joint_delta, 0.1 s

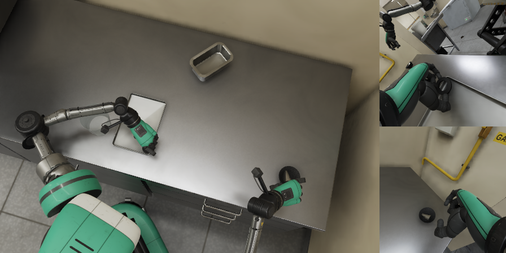R joints 102 31 -71 79 50 -70 67, 727 -111 182, 27 23 -93, 94 -26 21, 25, tips 16 19 107, 16 74 108, 6 44 74, -10 40 66, -21 39 60. L joints -40 73 49 123 122 -66 -70, 377 282 13, 10 -19 -98, -17 96 -21, 28, tips 15 -17 110, 16 -76 111, 6 -44 67, -10 -40 59, -21 -40 54. Torso joints 171. Camera 324 -158 1481, 16 28 -95, 88 -48 0

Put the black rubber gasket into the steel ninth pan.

R500500500500500500500501t500499500i501501500m500500499r500500500l500500500 L515497521506507476525498t500499500i499502499m500500497r500499497l500499499
